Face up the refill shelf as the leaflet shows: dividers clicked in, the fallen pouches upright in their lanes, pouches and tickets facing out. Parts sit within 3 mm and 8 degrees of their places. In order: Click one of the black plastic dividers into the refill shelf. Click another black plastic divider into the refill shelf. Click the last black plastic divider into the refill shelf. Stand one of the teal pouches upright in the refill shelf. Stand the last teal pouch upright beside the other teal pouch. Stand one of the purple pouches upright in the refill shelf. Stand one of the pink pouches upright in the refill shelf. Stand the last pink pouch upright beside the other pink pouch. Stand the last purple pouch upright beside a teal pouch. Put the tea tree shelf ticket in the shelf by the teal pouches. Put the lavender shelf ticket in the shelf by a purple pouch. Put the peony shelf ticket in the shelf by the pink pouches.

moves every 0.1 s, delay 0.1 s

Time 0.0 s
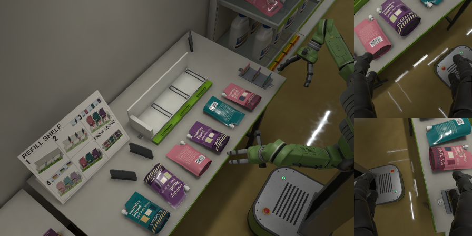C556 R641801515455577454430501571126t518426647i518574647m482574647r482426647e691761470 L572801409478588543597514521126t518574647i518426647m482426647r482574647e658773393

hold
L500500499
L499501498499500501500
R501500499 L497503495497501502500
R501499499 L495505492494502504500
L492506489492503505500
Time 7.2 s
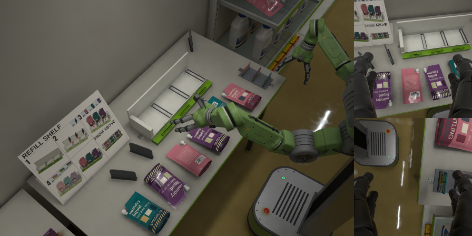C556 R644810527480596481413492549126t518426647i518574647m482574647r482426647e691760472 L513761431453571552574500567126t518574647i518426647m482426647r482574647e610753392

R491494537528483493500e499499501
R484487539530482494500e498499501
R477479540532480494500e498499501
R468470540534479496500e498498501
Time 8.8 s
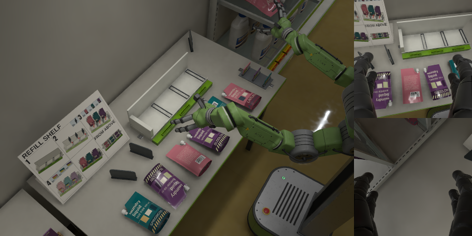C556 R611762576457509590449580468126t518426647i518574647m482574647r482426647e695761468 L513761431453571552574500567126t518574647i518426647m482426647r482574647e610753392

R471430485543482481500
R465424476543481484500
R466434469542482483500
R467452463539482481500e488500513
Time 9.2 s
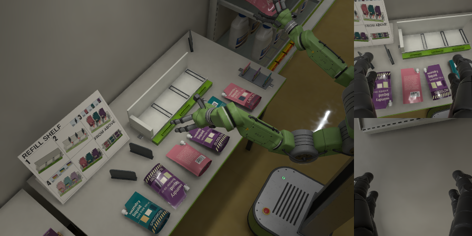C556 R602740571437479575479597510126t518426647i518574647m482574647r482426647e693762469 L513761431453571552574500567126t518574647i518426647m482426647r482574647e610753392

R465472460535481479500e488499514
R463491460530481477500e486498516
R465505463526481476500
R470516467524482475500
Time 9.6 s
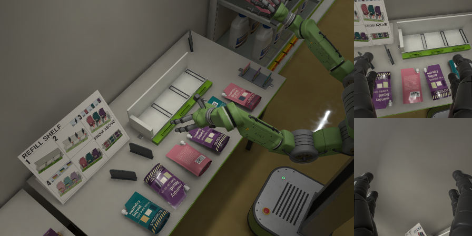C556 R583723552411471536499579561126t518426647i518574647m482574647r482426647e688761474 L513761431453571552574500567126t518574647i518426647m482426647r482574647e610753392

R477523472522484474500
R485527478521486474500
R492529485519488475500e487494513
R498530491517489475500e488496514
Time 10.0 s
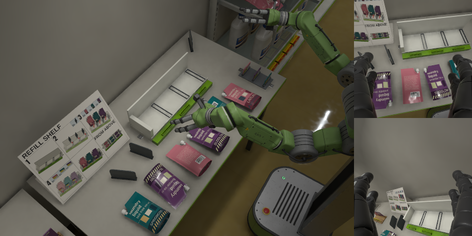C556 R572733540400500509507553584126t518426647i518574647m482574647r482426647e683758480 L513761431453571552574500567126t518574647i518426647m482426647r482574647e610753392

R503529496515491476500e488495513
R507528500514493477500e489494511
R510526503513494478500
R512522505512495480500
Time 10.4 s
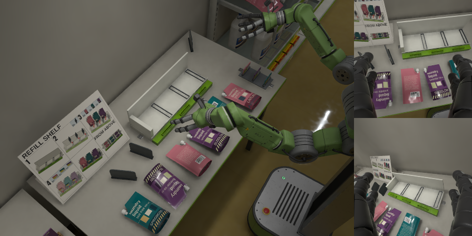C556 R572747537405533500510530595126t518426647i518574647m482574647r482426647e679757485 L513761431453571552574500567126t518574647i518426647m482426647r482574647e610753392

R514519507510497481500
R514516508509498483500
R514513508508498485500
R513510507506498488500e494497506
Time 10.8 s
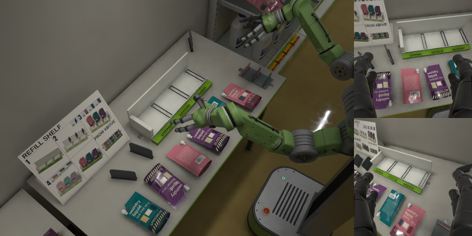C556 R578756540418557502510511599126t518426647i518574647m482574647r482426647e676754487 L513761431453571552574500567126t518574647i518426647m482426647r482574647e610753392

R512508507505499490500e494498505
R510506506504500492500e495498504
R507503504503500494500e496497502
R505501502502500496500e497498502
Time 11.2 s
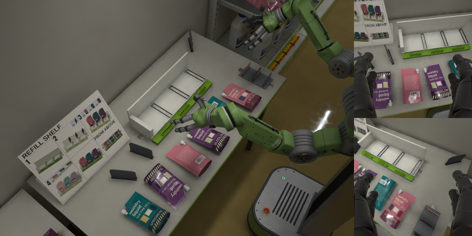C556 R583760543427568506510502600126t518426647i518574647m482574647r482426647e675753489 L513761431453571552574500567126t518574647i518426647m482426647r482574647e610753392

Re498499501
hold
hold
hold
hold
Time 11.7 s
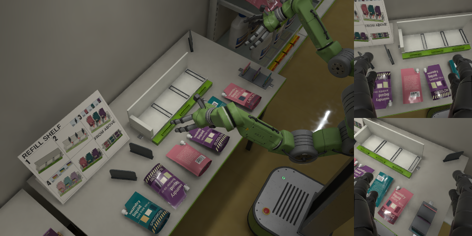C556 R584761544430571507510500600126t518426647i518574647m482574647r482426647e674752489 L513761431453571552574500567126t518574647i518426647m482426647r482574647e610753392

hold
R502499499
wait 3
B501501500
B506504499
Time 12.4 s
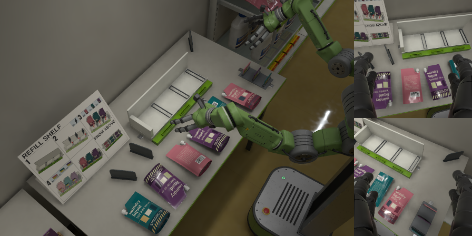C556 R584761544430571507510500600126t518426647i518574647m482574647r482426647e674752489 L513761431453571552574500567126t518574647i518426647m482426647r482574647e610753392

B514510498
B523517498
L495503499500500500500 B532522497
B539527496
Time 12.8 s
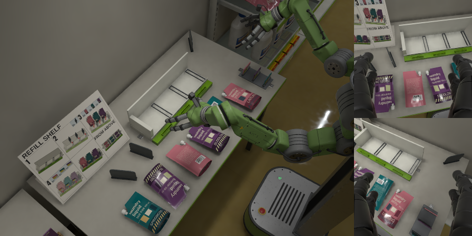C556 R578760544429570507510500599126t518426647i518574647m482574647r482426647e668752489 L507760432452571552574500567126t518574647i518426647m482426647r482574647e603753392

L495503500 B544531496
B549535495
B553537495
B555538494
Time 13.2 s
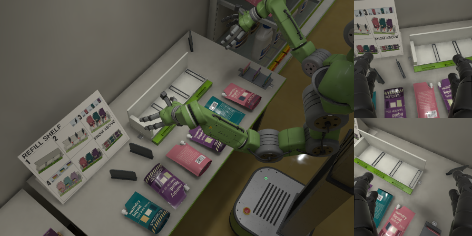C556 R554761545430571508511500599126t518426647i518574647m482574647r482426647e647752489 L481761434453571553575500566126t518574647i518426647m482426647r482574647e581754392

B555539494
B554538495
B553537495
B549535495
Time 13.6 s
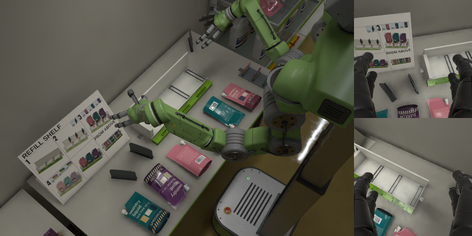C556 R531761547430571509513500599126t518426647i518574647m482574647r482426647e620752489 L456761436454571554576500565126t518574647i518426647m482426647r482574647e552754394

B544531495
B538527496
B531522497
B523516498
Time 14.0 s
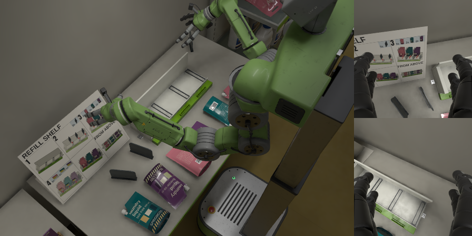C556 R507761548430571510514500599126t518426647i518574647m482574647r482426647e597752489 L431761439455571554577500564126t518574647i518426647m482426647r482574647e529754395

B514510499
hold
hold
hold
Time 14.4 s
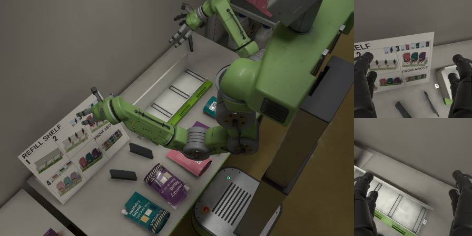C556 R501761548430571510515500599126t518426647i518574647m482574647r482426647e590752489 L425761439455571554577500564126t518574647i518426647m482426647r482574647e521754395

hold
hold
hold
hold
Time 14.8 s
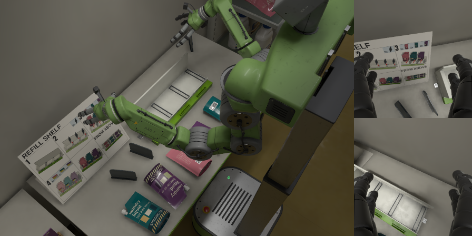C556 R503761548430571510515500599126t518426647i518574647m482574647r482426647e589752490 L426760439455571554577500564126t518574647i518426647m482426647r482574647e521754395

hold
hold
hold
hold
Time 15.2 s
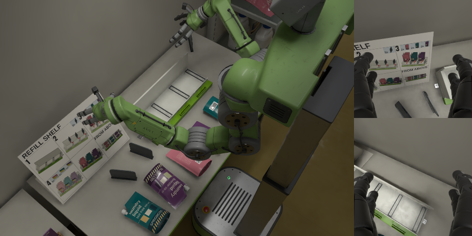C556 R502761548430571510515500599126t518426647i518574647m482574647r482426647e589752490 L425761439455571554577500564126t518574647i518426647m482426647r482574647e520754395

R501501500 L501501500
R500506500e499506501 L500506500e499506500
R500513500e499513501 L500513500e499513500
R501519499e500519500 L501519500e499519500
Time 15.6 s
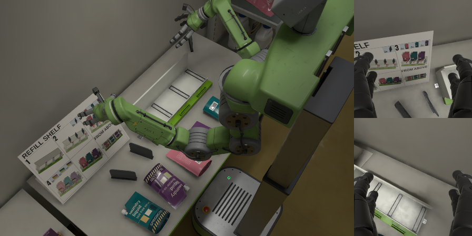C556 R502763549430571510515500599126t518426647i518574647m482574647r482426647e589753490 L426763439455571554577500564126t518574647i518426647m482426647r482574647e521754395

R501523499e500522499 L501523500e501522500
R501525499e500523499 L501524499e501523500
R501524500e500523500 L501524499e500523500
R501522500e499522501 L501522499e500523500
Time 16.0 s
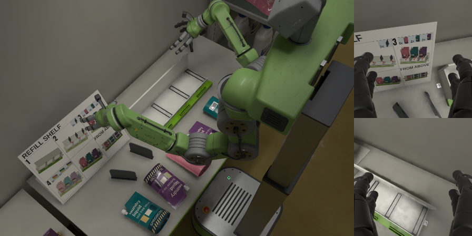C556 R502773548430571510515500599126t518426647i518574647m482574647r482426647e590762489 L425773440455571554577500564126t518574647i518426647m482426647r482574647e521763395

R501520500e499522501 L501520499e499522500
R501521499e500522500 L501521500e499522500
R501521499e500522500 L501521500e500522500
R501521499e500522500 L501521500e500522500
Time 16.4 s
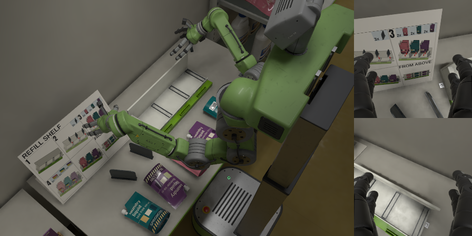C556 R502783548430571510515500599126t518426647i518574647m482574647r482426647e590772489 L425783440455571554577500564126t518574647i518426647m482426647r482574647e521773395

R501521500e499522501 L501521499e500522500
R501522500e499522501 L501521499e500522500
R501521500e500522501 L501521499e499522500
R501519499e499521501 L501519500e499521500
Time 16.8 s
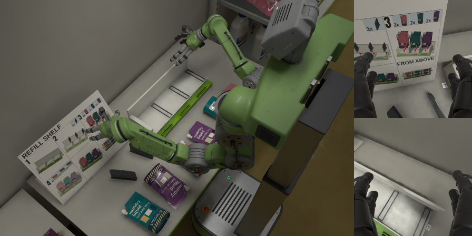C556 R502791549430571510515500599126t518426647i518574647m482574647r482426647e590781489 L425791439455571554577500564126t518574647i518426647m482426647r482574647e521782395

R502514499e498519502 L501514500e497519501
R501507500e498512502 L501507500e498512501
hold
hold
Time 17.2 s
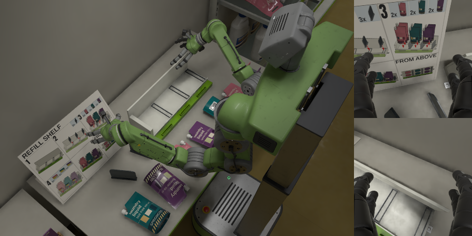C556 R502797549430571510515500599126t518426647i518574647m482574647r482426647e589789490 L425797440455571554577500564126t518574647i518426647m482426647r482574647e520790395

hold
hold
hold
R503499513499507498500t500505500i500495500m500495500r500505500
R506498529497516496500t500511500i500489500m500489500r500511500
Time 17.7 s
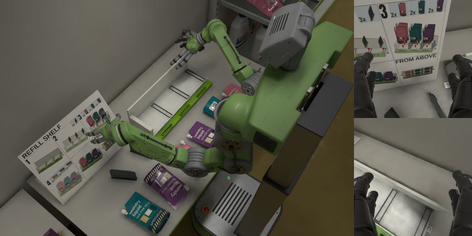C556 R502797549430571510515500599126t518426647i518574647m482574647r482426647e589789490 L425797440455571554577500564126t518574647i518426647m482426647r482574647e520790395

R508498544496524494500t500512500i500489500m500489500r500511500
R510499553495529493500t500510500i500489500m500489500r500511500
R513503558496533493500t500507500i500489500m500489500r500511500
R516507559498535494500t500505500i500489500m500489500r500511500
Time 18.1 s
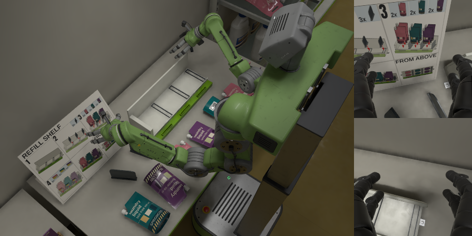C556 R505797566442577526544504590106t518439647i518561647m482561647r482439647e584784496 L425797440455571554577500564126t518574647i518426647m482426647r482574647e520790395

R518511558500536496500t500505500i500489500m500489500r500511500
R520514557502536498500t500506500i500489500m500489500r500511500
R522518555504536499500t500507500i500489500m500489500r500511500
R522522552505535500500t500508500i500489500m500489500r500511500
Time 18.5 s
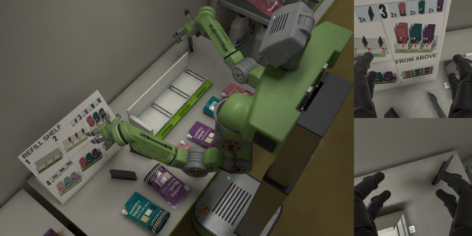C556 R511801588462581545578502562089t518445647i518550647m482550647r482450647e578780505 L425797440455571554577500564126t518574647i518426647m482426647r482574647e520790395

R520527544506530501500t500509500i500489500m500489500r500511500
R516530535506524501500t500509500i500489500m500490500r500510500
R511529520504515500500t500509500i500495500m500495500r500505500
R505523507t500510500i500496500m500496500r500504500
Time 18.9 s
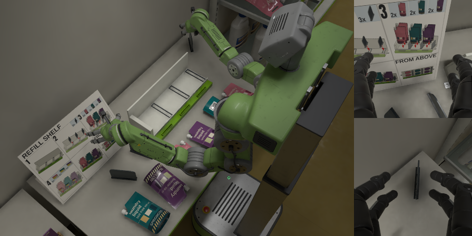C556 R521813611489578562599500517062t518457647i518535647m482535647r482465647e574779512 L425797440455571554577500564126t518574647i518426647m482426647r482574647e520790395

R502513500t500503500i500494499m500494499r500506499
Rt500514497i500477494m500476494r500523494
Rt500504500i500499500m500499500r500501500
R500500499t500503500i500505501m500505501r500495501 L501500499
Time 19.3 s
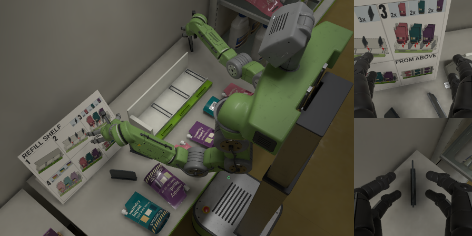C556 R522819613493577563599500512044t518466647i518526646m482526646r482474646e574780512 L426797440455571554577500564126t518574647i518426647m482426647r482574647e520790395

hold
hold
R501508502501501501500t500505500i500495500m500495500r500505500
R500517505i500495500m500495500r500505500
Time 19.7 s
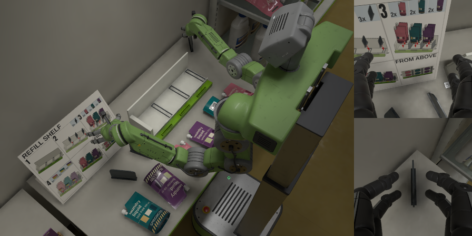C556 R522819613493577564599500512044t518469647i518529647m482529647r482470647e573781512 L426797440455571554577500564126t518574647i518426647m482426647r482574647e521790395

R500520506t500505500i500495500m500495500r500505500
R500517506t500505500i500496500m500496500r500505500
R500516506t500508498i500488497m500488497r500512497
R500516505t500502500i500498500m500498500r500502500
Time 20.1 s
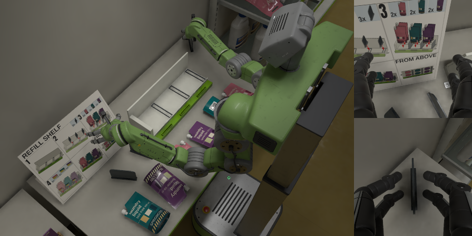C556 R522827616493576564599500511033t518476647i518524647m482524647r482476647e573782514 L426797440455571554577500564126t518574647i518426647m482426647r482574647e521790395

R500515504t500507498i500490497m500490497r500510497
R501513503t500498501i500504501m500504501r500496501
R501507502
R501502500
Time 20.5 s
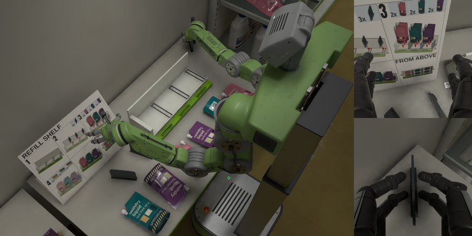C556 R522833618493576564599500511019t518482645i518516645m482517645r482484645e572782516 L426797440455571554577500564126t518574647i518426647m482426647r482574647e521790395

hold
Rt500502500i500498500m500498500r500502500
Rt500505500i500496500m500496500r500504500
hold
Rt500505500i500496500m500496500r500504500
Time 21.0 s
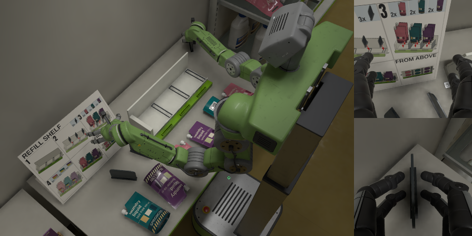C556 R522834618493576564599500511024t518480646i518520646m482520646r482480646e572782516 L426797439455571554577500564126t518574647i518426647m482426647r482574647e521790395

Rt500505500i500496500m500496500r500504500
Ri500496500m500496500r500504500
Rt500505500i500496500m500496500r500504500
Rt500505500i500496500m500496500r500504500
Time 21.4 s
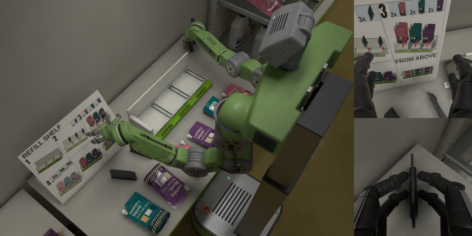C556 R522834618493576564599500511013t518487646i518515646m482516646r482485646e572782516 L426797440455571554577500564126t518574647i518426647m482426647r482574647e521790395

Ri500496500m500496500r500504500
Rt500505500i500496500m500496500r500504500
Rt500505500i500496500m500496500r500504500
Ri500496500m500496500r500504500
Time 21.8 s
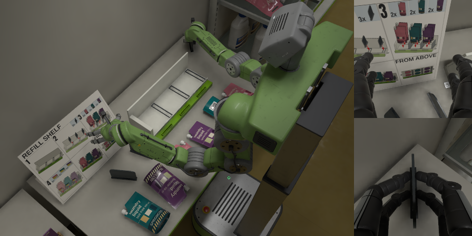C556 R522834618493576564599500511003t518492646i518511646m482511646r482489646e572782516 L426797440455571554577500564126t518574647i518426647m482426647r482574647e521790395

Rt500499500i500501500m500501500r500504500
Rm500501500r500504500
Rt500508496i500489496m500490496r500509496
Rt500522488i500471484m500471484r500526484
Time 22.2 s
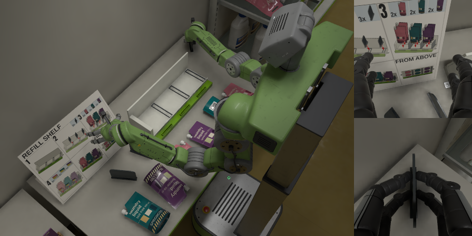C556 R522834618493576564599500511003t518492647i518511647m482511647r482492647e572782516 L426797439455571554577500564126t518574647i518426647m482426647r482574647e521790395

Rt500531479i500458469m500458469r500539469
Rt500533477i500456465m500456465r500542465
R501498499r500541466
R501492499t500531478m500457466
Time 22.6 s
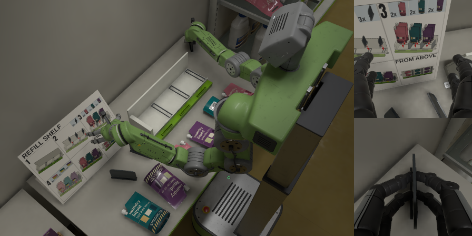C556 R522834618493576564599500511000t518496645i518509646m482508646r482495645e572782516 L426797440455571554577500564126t518574647i518426647m482426647r482574647e521790395

R500485499
R500477500
R501471499
R501464499
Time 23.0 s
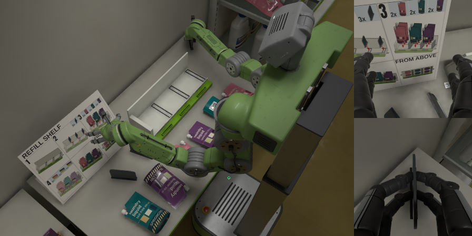C556 R522830618493576564599500511000t519496645i518509646m482508646r482495645e572781515 L426797440455571554577500564126t518574647i518426647m482426647r482574647e521790395

R501462499e497491503
R501467500e496492504
R501476500e497494504
R500487500
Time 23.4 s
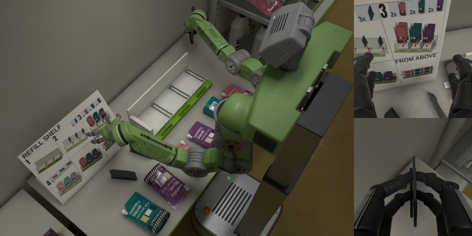C556 R522815618492576564599500511000t519496645i518509646m482508646r482495645e572778516 L426797439455571554577500564126t518574647i518426647m482426647r482574647e520790395

R501495499i500456465r500540468
hold
hold
B499500500
B492498500
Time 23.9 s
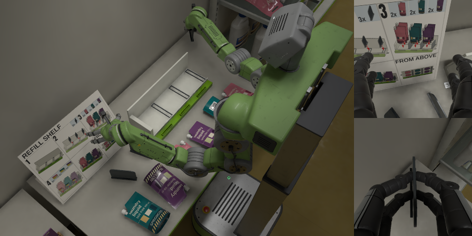C556 R522811618493576564599500511000t519496645i518509646m482508646r482495645e572777516 L426797440455571554577500564126t518574647i518426647m482426647r482574647e520790395

B479494500
B464490500
B452487500
B445485501
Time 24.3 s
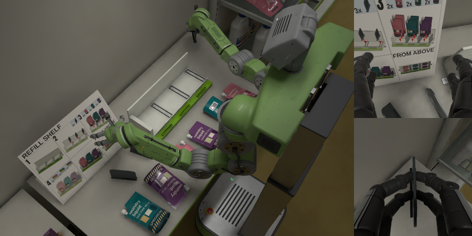C556 R528812616493577564599500511000t519496645i518509646m482508646r482495645e580777513 L432798437456571554577500564126t518574647i518426647m482426647r482574647e529790392

B443485501
B446486500
B455488500
B467491500
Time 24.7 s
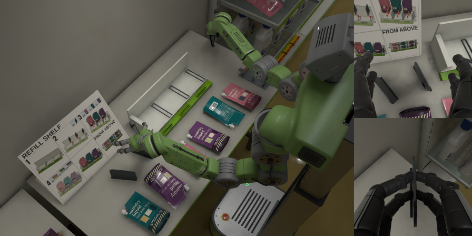C556 R553811605492576564599501511000t519496645i518509646m482508646r482495645e602777504 L457796427455570555577500564126t518574647i518426647m482426647r482574647e551790383

B482495500
hold
hold
hold
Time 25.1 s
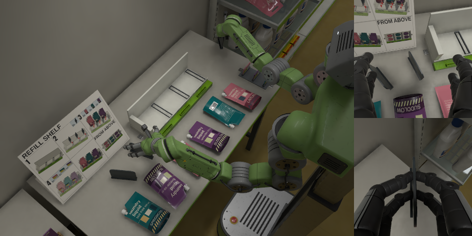C556 R562811602492576564599501511000t519496645i518509646m482508646r482495645e610777501 L466796423455571554577500564126t518574647i518426647m482426647r482574647e559790380

hold
hold
R504497498
hold
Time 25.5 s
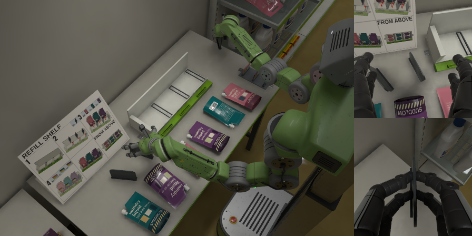C556 R560812603493576564599500511000t519496645i518509646m482508646r482495645e610777501 L464797424455571554577500564126t518574647i518426647m482426647r482574647e559790380

hold
hold
hold
R503499484500496500500
